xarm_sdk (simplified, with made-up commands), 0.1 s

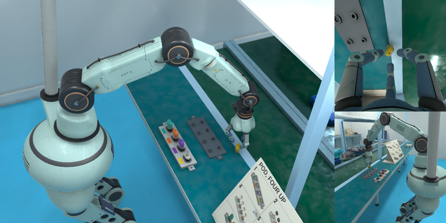R 558 -179 58, 0 0 -100, 80 -60 0, 36, tips 0 -26 146, 23 13 147, -22 14 147. Base. Camera -189 -1161 1348, 29 67 -69, 92 -39 1
arm.set_servo_cartesian([557.9, -178.6, 57.7, 179.9, -0.1, 52.8])
arm.set_gripper_position(218)
arm.move_thumb(0.0, -26.2, 146.4)
arm.move_index(22.8, 12.8, 146.7)
arm.move_middle(-22.5, 13.7, 146.9)
base.move(0.0, 0.0, 0.0)

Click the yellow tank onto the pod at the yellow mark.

arm.set_servo_cartesian([557.9, -178.6, 52.7, 179.9, -0.1, 54.9])
arm.set_gripper_position(222)
arm.move_index(23.1, 12.9, 146.8)
arm.move_middle(-22.3, 13.7, 146.9)
